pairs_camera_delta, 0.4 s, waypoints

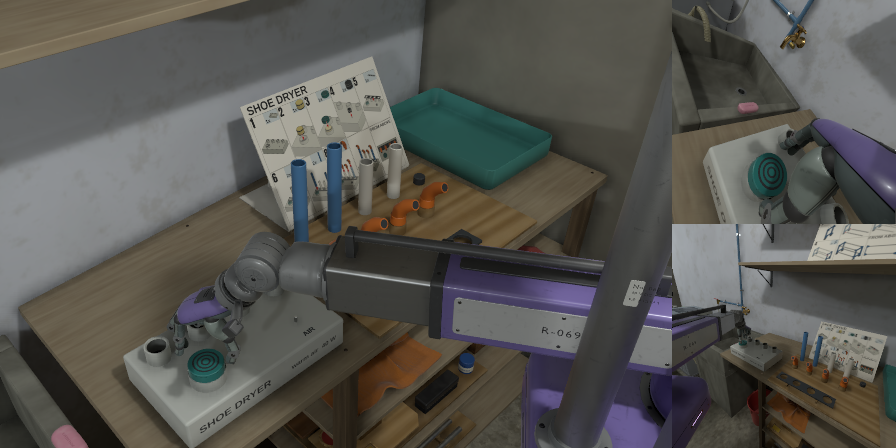R -210 204 1048, 1 80 60, -96 -17 23, 71, tips 15 4 122, 24 90 123, 6 90 123, -8 30 72, -18 31 64. Base. Camera 918, 0 -80 -60

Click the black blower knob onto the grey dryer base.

position x=+81 y=-119 z=+48 rotation rx=-0.1 ry=+0.7 rz=+0.6 grip=-2 thumb thumb_x=+0 thumb_y=+1 thumb_z=+0 index index_x=+1 index_y=+0 index_z=+0 middle middle_x=-1 middle_y=-1 middle_z=+0 ring ring_x=-1 ring_y=+2 ring_z=+6 little little_x=+0 little_y=+1 little_z=+7 | base forward=+0 left=+0 turn_left=+0.0
